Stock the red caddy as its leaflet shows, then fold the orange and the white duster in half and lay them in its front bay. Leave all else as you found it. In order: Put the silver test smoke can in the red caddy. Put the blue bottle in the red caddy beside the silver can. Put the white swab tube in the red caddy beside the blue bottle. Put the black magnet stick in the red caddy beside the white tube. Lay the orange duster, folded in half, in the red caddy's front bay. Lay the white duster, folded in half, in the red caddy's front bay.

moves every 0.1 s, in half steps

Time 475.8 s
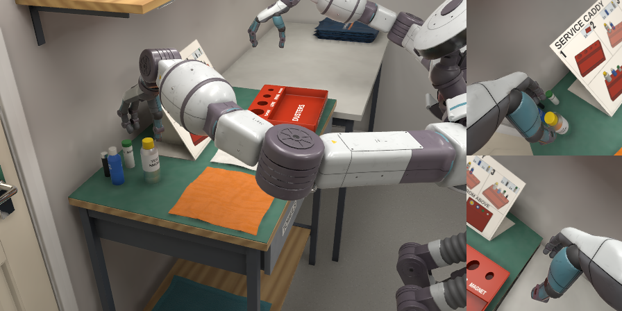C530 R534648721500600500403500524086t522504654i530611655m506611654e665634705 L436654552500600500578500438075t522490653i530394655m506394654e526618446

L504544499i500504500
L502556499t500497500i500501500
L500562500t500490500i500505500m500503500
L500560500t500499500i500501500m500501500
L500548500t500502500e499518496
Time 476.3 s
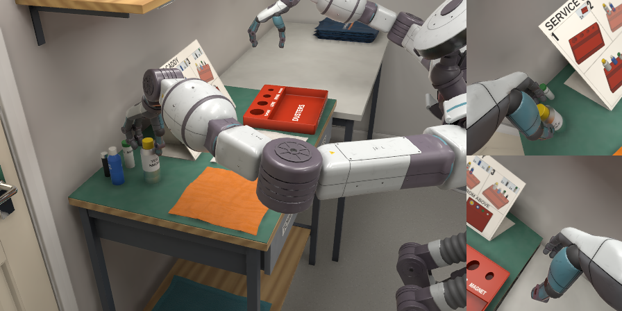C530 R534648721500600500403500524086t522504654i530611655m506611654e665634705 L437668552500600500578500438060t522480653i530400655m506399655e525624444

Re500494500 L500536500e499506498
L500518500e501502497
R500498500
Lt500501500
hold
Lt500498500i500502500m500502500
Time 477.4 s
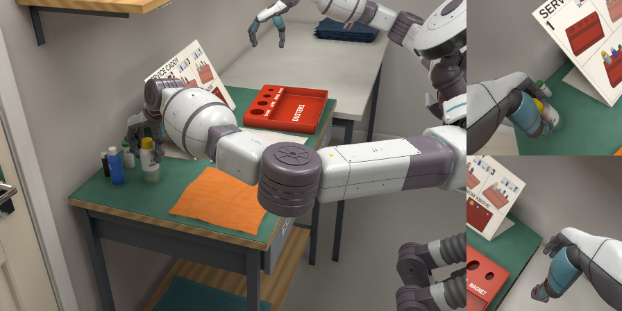C530 R534648721500600500403500524086t522504654i530611655m506611654e665633705 L437673552500600500578500438044t522475654i530410655m506411655e525625443

Lt500498499i500501499m500497499
Lt501492498i500503499m500498499
L500498500t501489498i500506499m500502499
L500482500t501488498i500510498m500506499
L503464503i500511498
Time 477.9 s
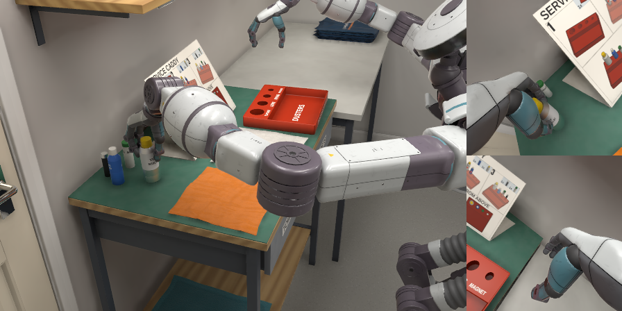C530 R534648721500600500403500524086t522504654i530611655m506611654e665633705 L437671552500600500578500438042t522473653i530410654m506410654e525625444

L520448512500502500500t501489498
L541446522500504500500t501488498
L568454536500506500500e506474493
L585464546500508500500i499507499m500505499e506472493
L594468553500508500500
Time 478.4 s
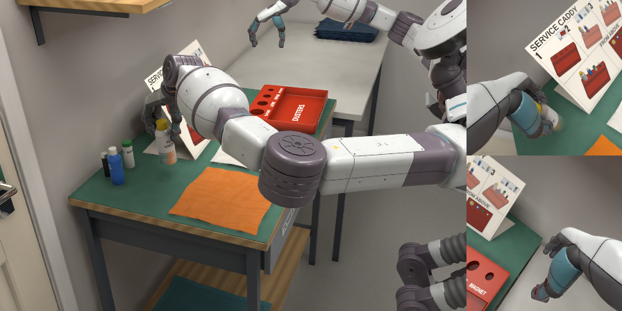C530 R534648721500600500403500524086t522504654i530611655m506611654e665633705 L452659560499600500575501434041t522473653i530413654m506410654e526619443

L595472555499508498500
L593470560499510498500
L592474565499510498500e496476523
L587476573499510498500e492476535
L582476577499510498500e491476542
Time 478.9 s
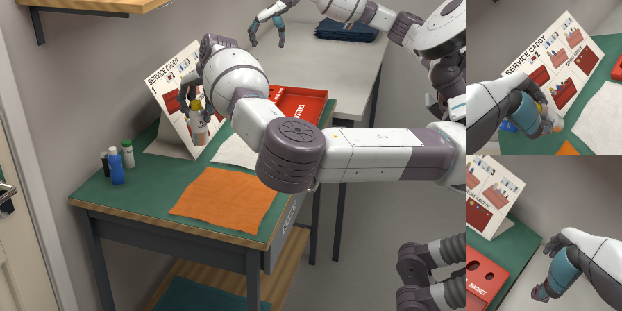C530 R534647721500600500403500524086t522504654i530611655m506611654e665633705 L476653577500600500569500428041t522473653i530413654m505410654e526614447

L576482584499510498500e487482555
L571480588500508500500e488476563
L567484592502508499500e488482567
L563488593502510499500e489482575
L561494594500510500500t500487498m501506499e490484579
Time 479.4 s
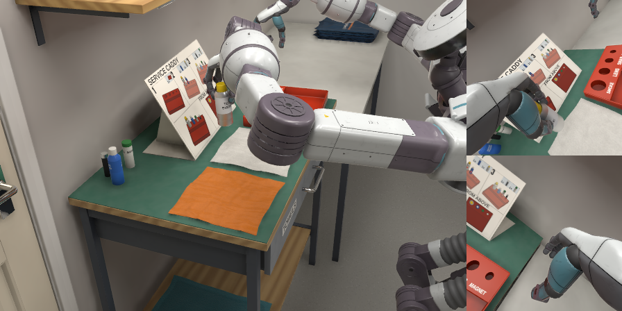C530 R534648721500600500403500524086t522504654i530611655m506611654e665634705 L494649601500600500563500422041t522473653i530413654m505410654e523609464

L562498596500508500500e492488583
L560504597500508500500e494492582
L560512597500510500500e496496588
L557518596500510500500e499500589
L555528595502510499500e500506588
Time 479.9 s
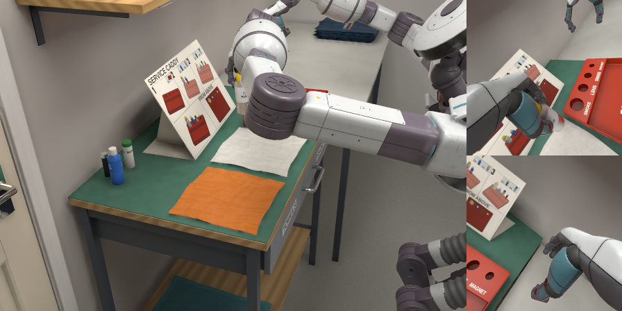C530 R534648721500600500403500524086t522504654i530611655m506611654e665633705 L509652626500600499557499418041t522473653i530413654m506410655e522607487

L551528592502508499500
L546530585503508501500
L537524565503506501500
L523516542501504502500
L512508519500502500500
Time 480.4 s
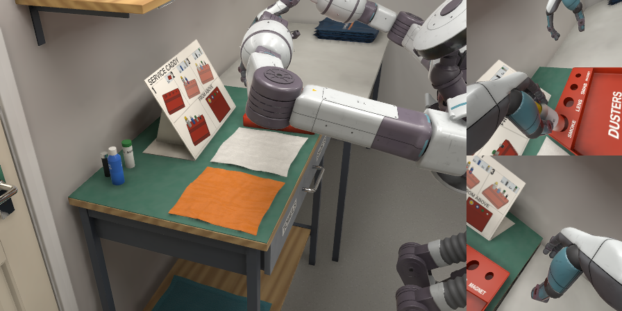C530 R534648721500600500403500524086t522504654i530611655m506611654e665633705 L519658643500600499552500415041t522473653i530413654m506410655e523610504

hold
hold
hold
L503508501t499488498i500507499m500507498e501498502
L506518504e501498502
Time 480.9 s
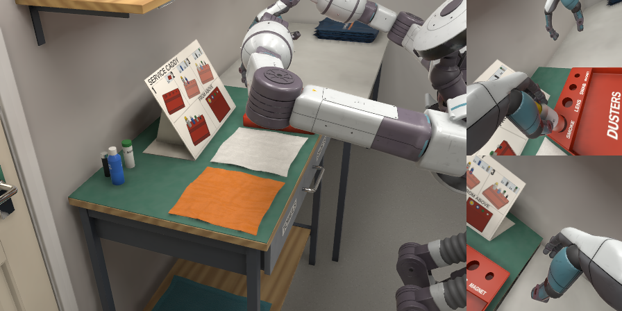C530 R534648721500600500403500524086t522504654i530611655m506611654e665634705 L520660643500600500552499415041t521473653i530413654m506410655e523610505

L503522503e499506503
L501518502
L499522498
L500524500
L500530500
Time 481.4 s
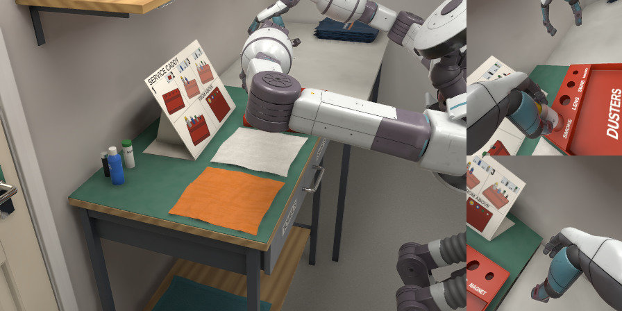C530 R534648721500600500403500524086t522504654i530611655m506611654e665633705 L520666644500600500552500415041t521473653i530414654m505410655e522613505

L502536499
L500530500
L500520500
L499510498
hold
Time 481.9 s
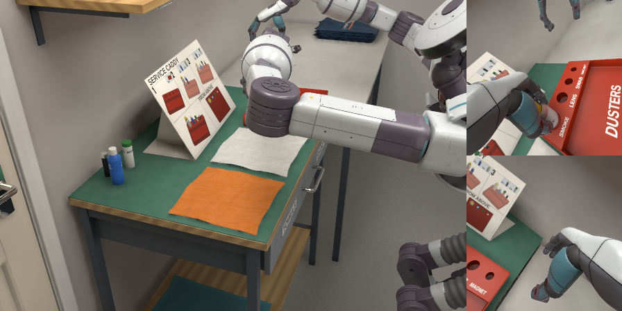C530 R534647721500600500403500524086t522504654i530611655m506611654e665633705 L520670643500600500552500414040t521473653i530414654m505410654e521616506

L496510500500500500500
hold
Lt500490498i500504499m501505498
L497508499t500497500i500501500m500502500
L497506499t499500500i500499500m500499500e501496502
Lt499500500e501492497
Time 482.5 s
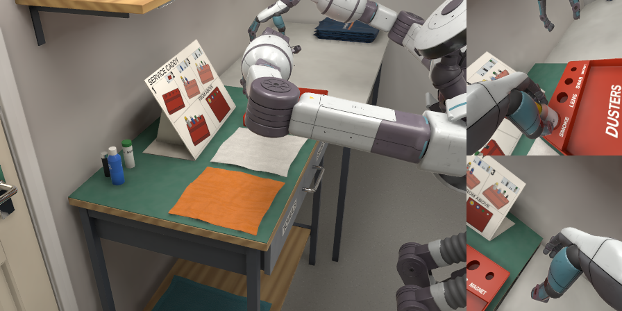C530 R534648721500600500403500524086t522504654i530611655m506611654e665633705 L520670643500600500552500414042t521475653i530413654m506410654e521616505

L498500501t499500500i500499500m500499500
L498484501t500501500i500499500m500499500
L500466500t500503500i500497500m500497500
L500438500t500507500i500492500m500493500
L499420496t500509500i500489500m500491500
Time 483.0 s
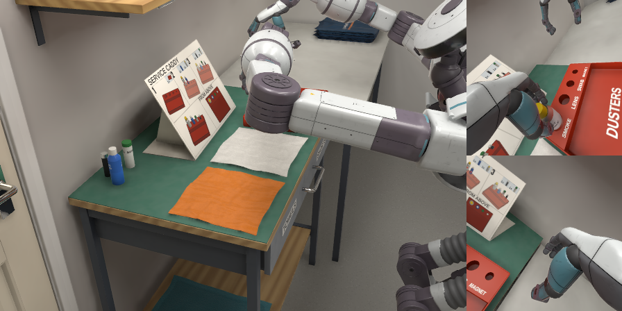C530 R534648721500600500403500524086t522504654i530611655m506611654e665633705 L520666643500600500552500414048t521477653i530410654m505407654e522612505

L490418485500496500500i500490500m500493500e508456488
L475432469500492500500m500497500e506458478
L453450447500484500500e501470454
L437466428500480500500e497482439
L428480417500478500500e496490431
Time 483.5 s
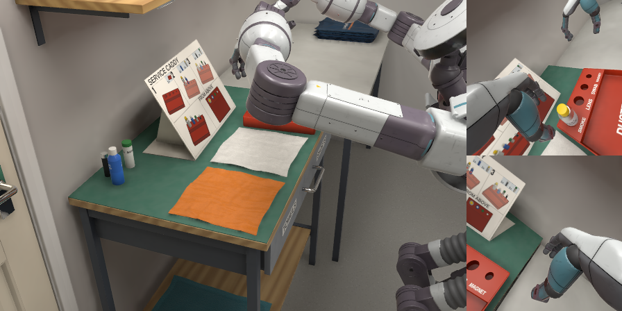C530 R534648721500600500403500524086t522504654i530611655m506611654e665633705 L511648634500600500560500420065t521485653i530399654m505399654e523604496

L428482415500478500500e498490430
L428482417500476500500
L428482417498476501500
L428486417497478499500e503494443
L426486417500478500500e504496440
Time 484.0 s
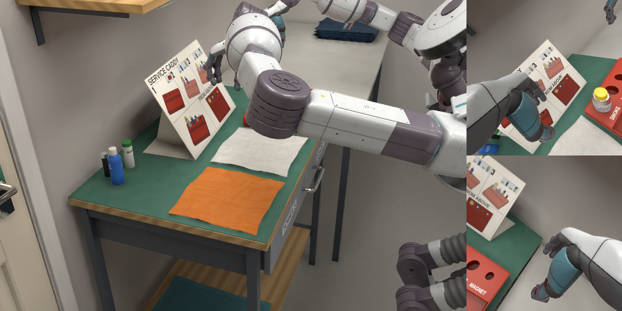C530 R534648721500600500403500524086t522504654i530611655m506611654e665633705 L494644614500600500574500433065t521485653i530399654m505399654e523603479

L426488415500476500500e506496444
L426490415498476501500e507498446
L428492415498476501500e508496450
L428496417498476501500e508498454
L425500418500476500500e506504457
